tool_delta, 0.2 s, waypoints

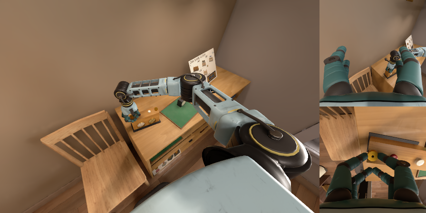R -167 541 381, 1 100 0, 82 -1 57, 18, tips 19 -17 131, 19 17 131, -19 6 127, -19 -7 127. L -374 112 132, 7 14 99, 100 1 -7, 112, tips 19 66 131, 19 -66 131, -19 -66 131, -19 66 131. Base. Head -33 48. Camera 673, 0 75 66, 100 0 0

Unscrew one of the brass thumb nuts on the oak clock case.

R503511500500500436485t500510496i500485494m500497499r500502499 L500500500500500500500 B500500500
